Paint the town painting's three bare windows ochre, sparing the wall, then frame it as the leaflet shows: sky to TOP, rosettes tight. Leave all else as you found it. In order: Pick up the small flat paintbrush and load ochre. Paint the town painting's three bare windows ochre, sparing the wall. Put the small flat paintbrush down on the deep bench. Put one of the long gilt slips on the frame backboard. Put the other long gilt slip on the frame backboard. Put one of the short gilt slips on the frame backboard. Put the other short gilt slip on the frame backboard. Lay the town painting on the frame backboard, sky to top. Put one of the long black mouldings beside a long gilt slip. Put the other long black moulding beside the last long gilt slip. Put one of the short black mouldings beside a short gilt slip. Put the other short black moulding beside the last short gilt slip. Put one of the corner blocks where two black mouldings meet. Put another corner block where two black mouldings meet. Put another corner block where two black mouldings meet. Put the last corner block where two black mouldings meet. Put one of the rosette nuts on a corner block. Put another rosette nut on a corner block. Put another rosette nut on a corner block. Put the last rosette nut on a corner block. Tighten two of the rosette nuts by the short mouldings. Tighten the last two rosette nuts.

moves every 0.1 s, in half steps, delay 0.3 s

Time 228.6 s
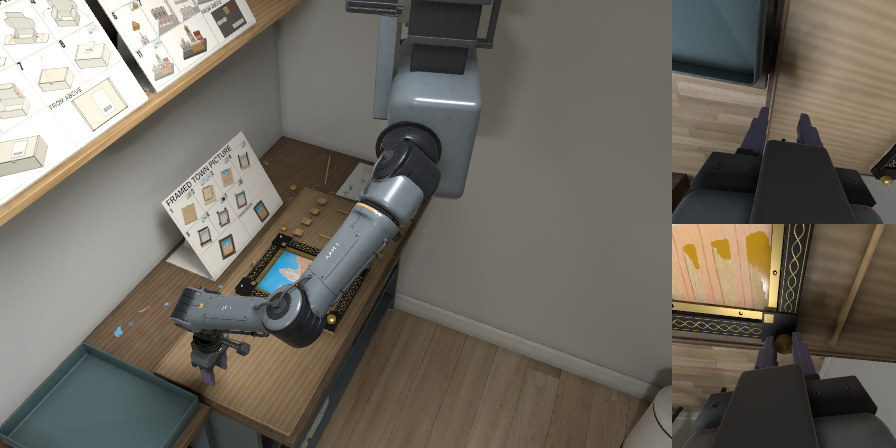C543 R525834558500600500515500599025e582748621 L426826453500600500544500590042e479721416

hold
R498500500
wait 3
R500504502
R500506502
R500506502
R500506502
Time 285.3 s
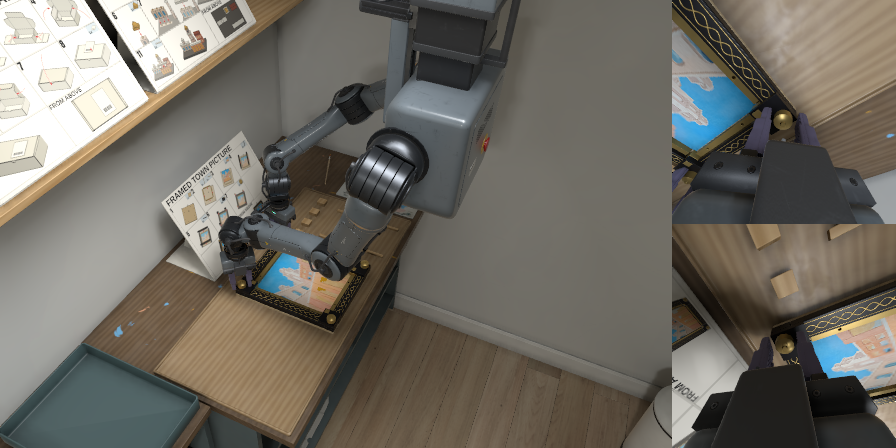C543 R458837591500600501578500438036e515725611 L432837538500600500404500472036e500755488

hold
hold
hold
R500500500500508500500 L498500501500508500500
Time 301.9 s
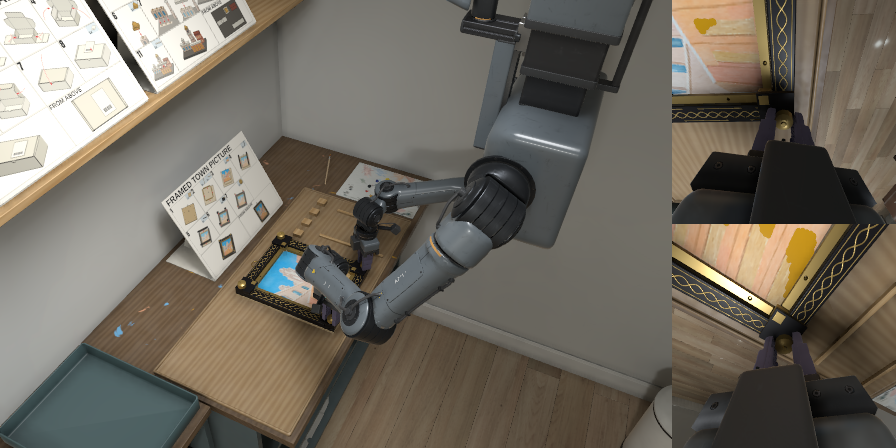C543 R525837559500600500479500598025e608760562 L499837505500600500572500431025e515745435

R501500498500606500500 L498500501500606500500
R501500498500606500500 L498500501500606500500
R499500498500606500500 L498500501501606502500
R499500498500606500500 L498500501501608502500
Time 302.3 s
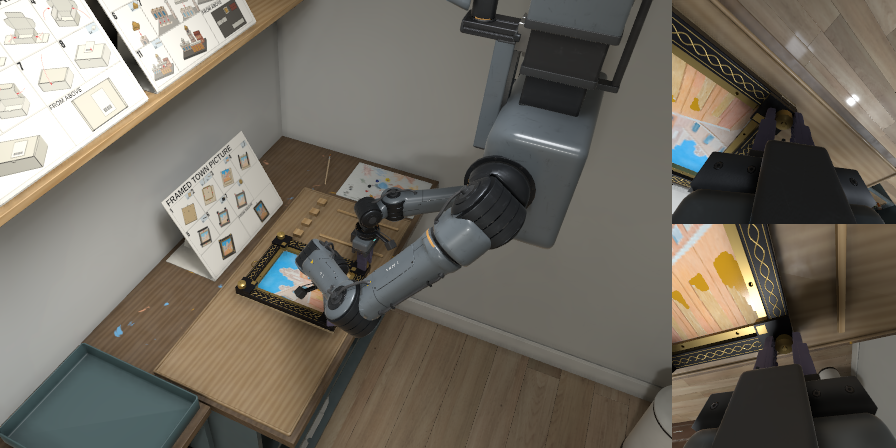C543 R525837559500600500558500581025e612761555 L499837505500600500497500400025e508739436

R499500498500606500500 L498500501500608500500
R499500498500606500500 L498500501500606500500
R499500498500606500500 L498500501500606500500
R499500498500582500500 L498500501500582500500
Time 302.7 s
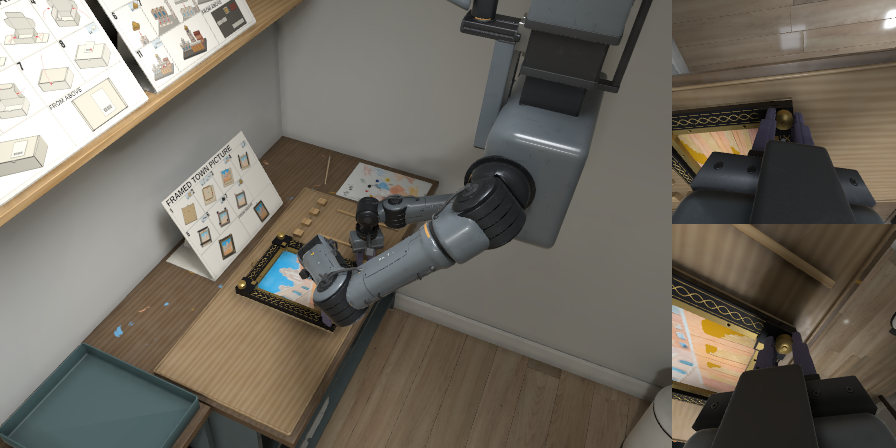C543 R525837559500600500599500512025e613762549 L499837505500600500424500435025e502733439

R498500499500538500500 L498500501502538499500
hold
L498498501500500500500
hold
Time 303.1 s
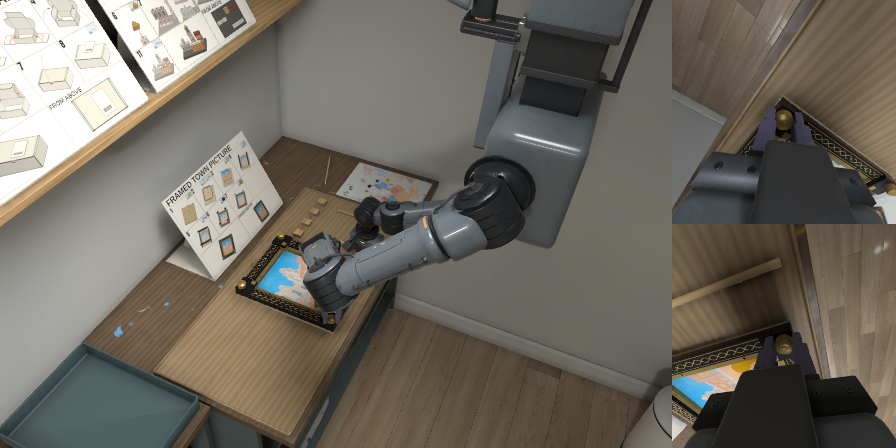C543 R525837559500600500580500441025e610761544 L499837505500600499400500504025e497727443

hold
hold
hold
R495500497
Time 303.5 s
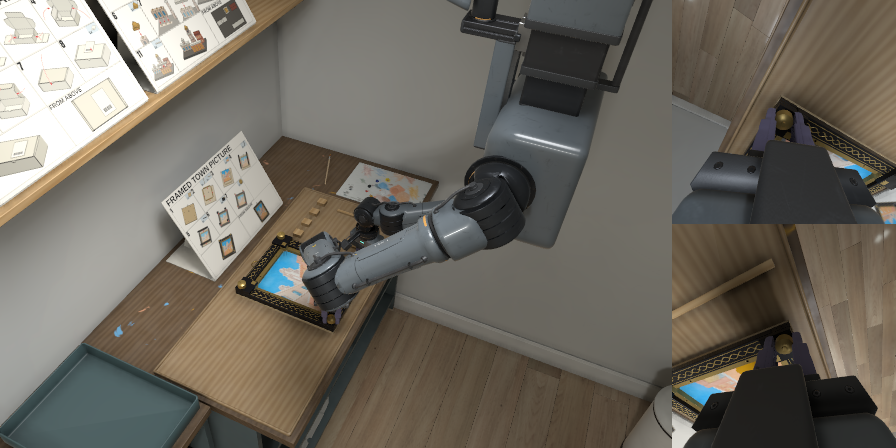C543 R525837559500600500578500438025e610761544 L499837505500600500400500508025e497727443

hold
hold
R495500497500500500511 L498500501500500500511
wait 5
R502500501500474500500 L502500501500474500500
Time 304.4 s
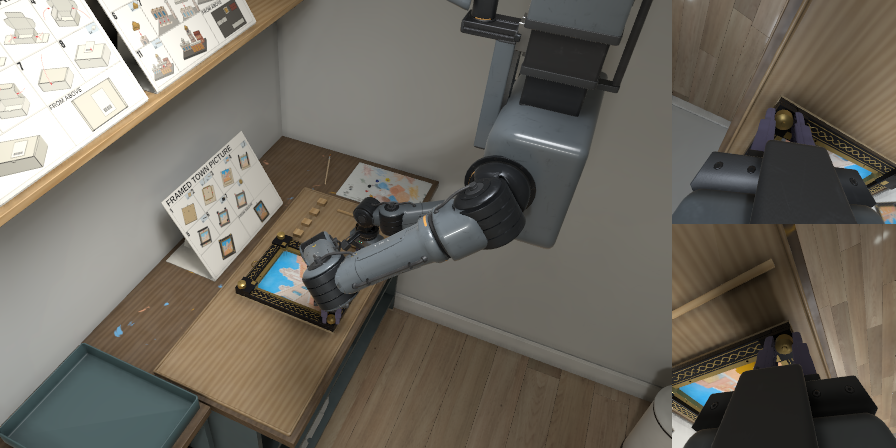C543 R525837559501600500578500438030e610761544 L499837505500600500400500508033e497727443

R500500500500430500500 L501498502500430500500
R500500500500402500500 L500500500500402500500
R500500500500394500500 L500500500500394500500
R502500499498394501500 L500500500501392502500
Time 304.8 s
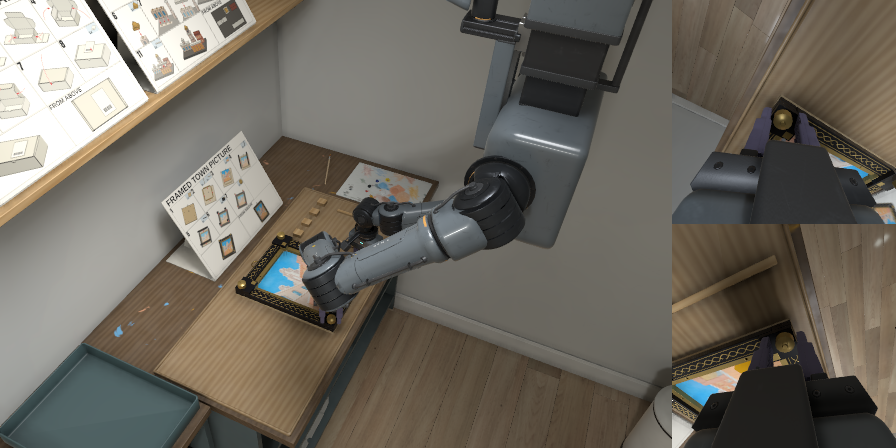C543 R524837558500600500587500451036e610761546 L499837505500600500400500493036e498729442

R500500500498394501500 L499500498501392502500
R500500500500394500500 L499502498500394500500
R500500500500394500500e497500530 L500502500500394500500
R501500502500394500500 L501500502500392500500
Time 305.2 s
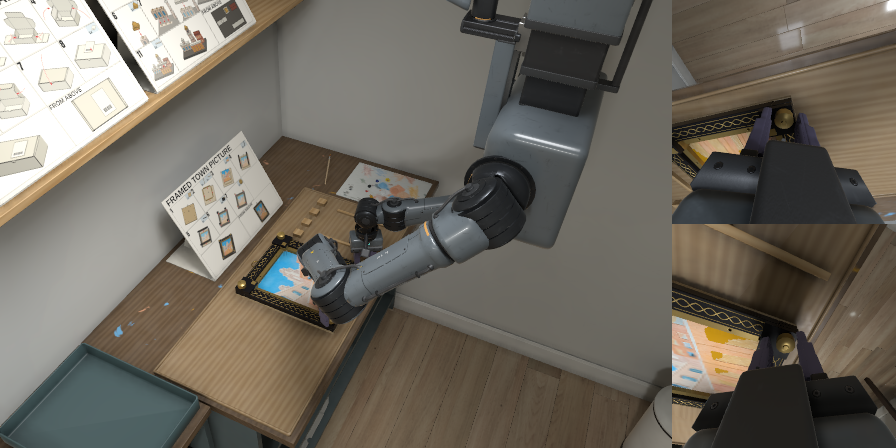C543 R524837558500600500598500520036e612762549 L499837505500600500430500429036e502733439

R501500502498394499500 L501500502500392500500
R499500498498394499500 L500500500500392500500
R498500499500394500500 L500500500500392500500
R501500502500394500500 L502500499500394500500
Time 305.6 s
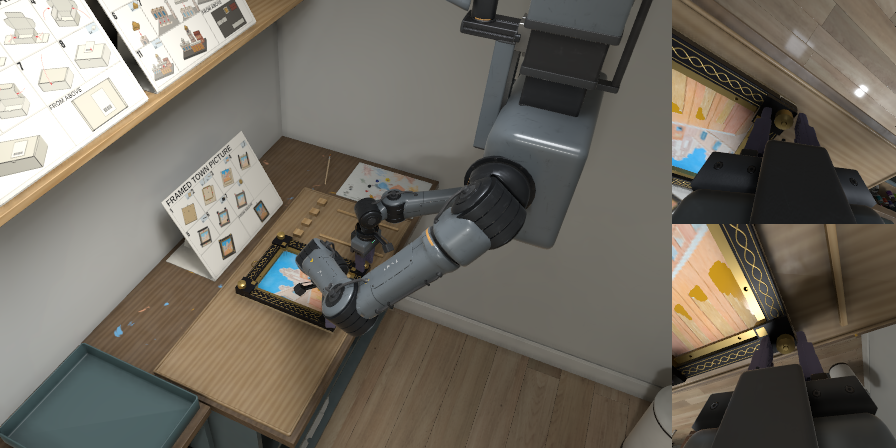C543 R525837558500600501543499591036e611761557 L499837505500600500515500401036e510741436

R501500502498394501500 L500500500500394500500
R499500498498392501500 L500500500500392500500
R500500500499394498500 L500500500500392500500
R501500502499394498500 L500500500500394500500
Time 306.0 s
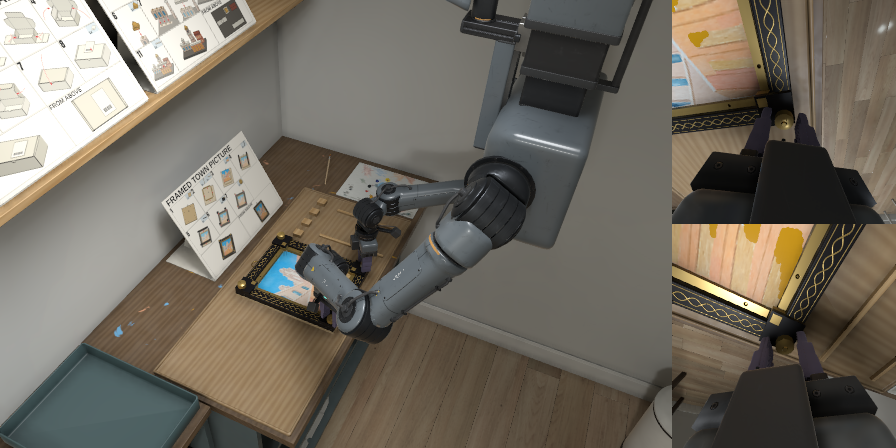C543 R524837558500600501472499596036e608760562 L499837505500600500577500436036e515745435

R500500500500394500500 L500500500500394500500
R500500500500394500500 L500502500500392500500
R500500500499394498500 L501502502500394500500
R500500500500394500500 L500500500498394501500
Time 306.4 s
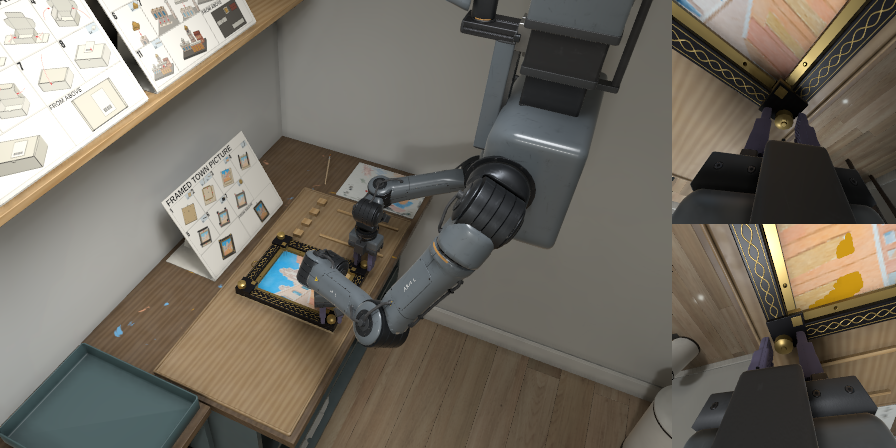C543 R524837558500600500406500534036e601756575 L499837505500600500597500524036e527753435

R500500500500394500500 L500498500498392501500
R500500500499394498500 L502500499501392502500
R500500500498394499500 L500500500501394502500
R500500500498394501500 L498500501500394500500
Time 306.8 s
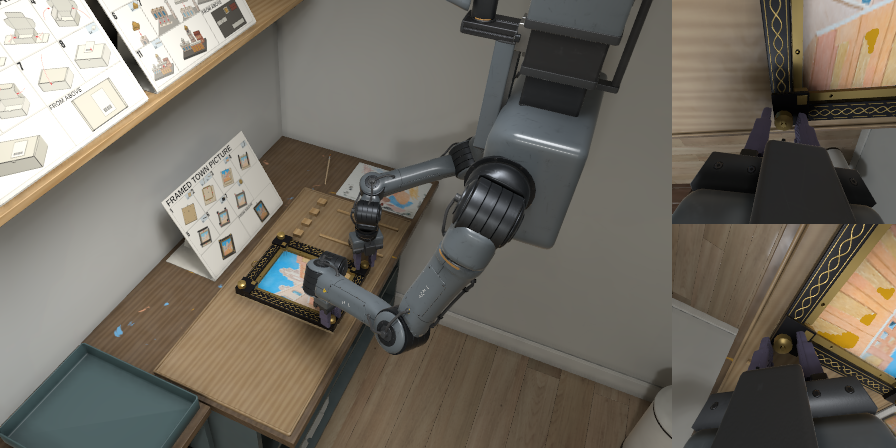C543 R524837558500600501407500463036e595751583 L498837505500600500557500582036e536757437

R500498500500392500500 L501500502500394500500
R500500500500392500500 L502500499499394502500
R498500499498394501500 L500500500499394502500
R500500500500394500500e477476516 L500500500501394502500
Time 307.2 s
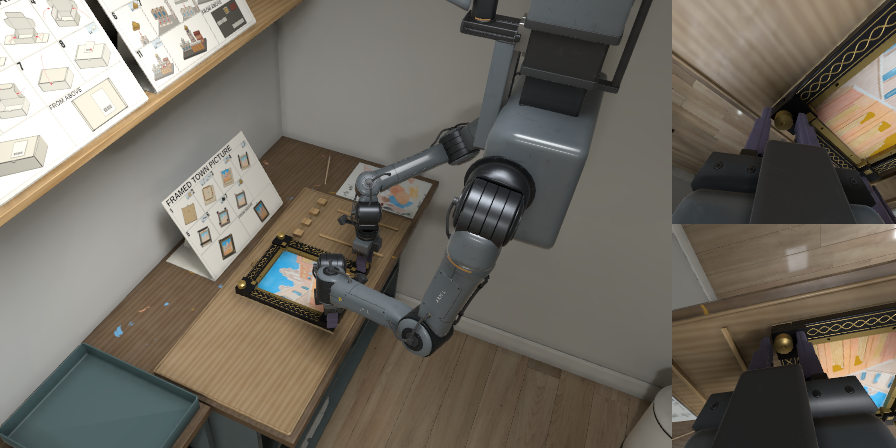C543 R525837558500600500464500407036e589745591 L498837505501600500477500597036e550760439

R501498502500392500500 L499498502501396502500
R500500500499392498500 L500500500501396502500
R498500501500394500500 L501500502501394502500
R500500500500418500500 L500500500498418501500
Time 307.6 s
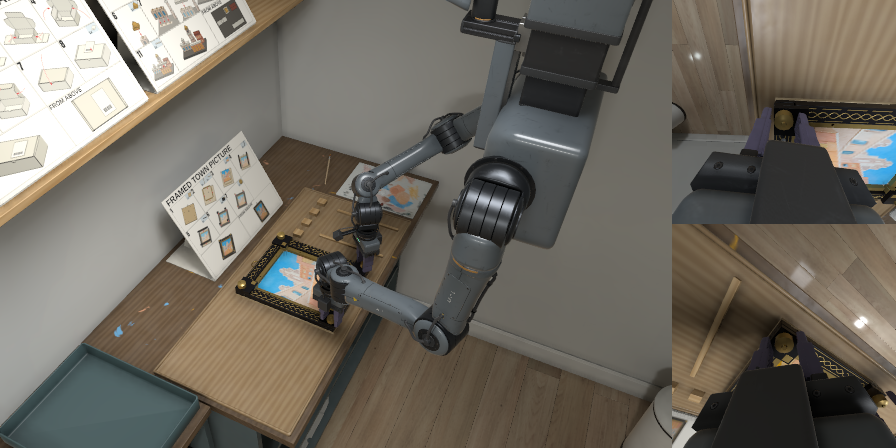C543 R524837558500600500545500410036e583739595 L499837505500600500412500548036e558762441

R502500501500462500500 L500500500498462501500
hold
L499500498
R500500500500500500464 L499500498500502500464
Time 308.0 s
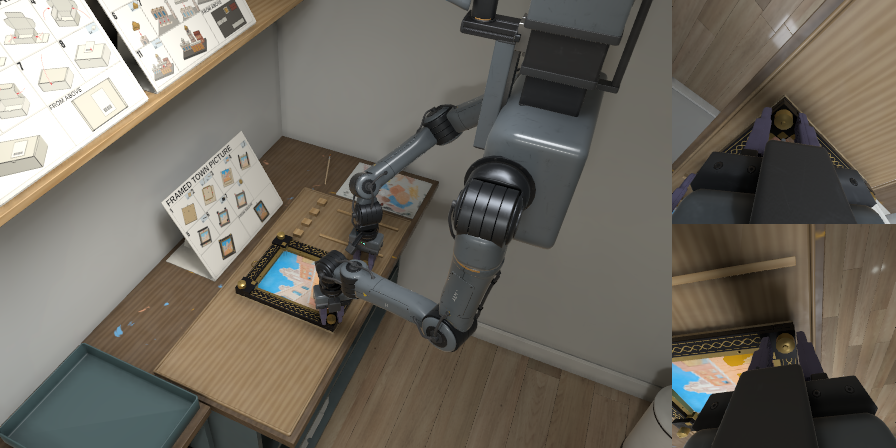C543 R525837558500600501594500465036e577733598 L499837505500600500403500476036e562762444

L500500500
hold
hold
hold
